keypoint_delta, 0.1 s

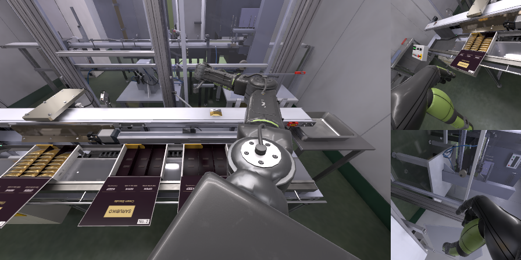R 190 359 729, 86 50 -2, 0 4 100, 45, tips 15 6 124, 15 88 126, 6 43 74, -10 40 66, -22 39 60. L -497 263 -52, 0 100 0, 83 0 -56, 96, tips 15 12 123, 21 -106 124, 4 -106 125, -13 -107 122, -28 -104 102. Base. Head -56 45. Camera 622, 0 71 71, 100 0 0

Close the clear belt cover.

R507501500499500501499499501t500499500i500500500m500500500r500500500l501500500 L500500500499500501499500501 E501500
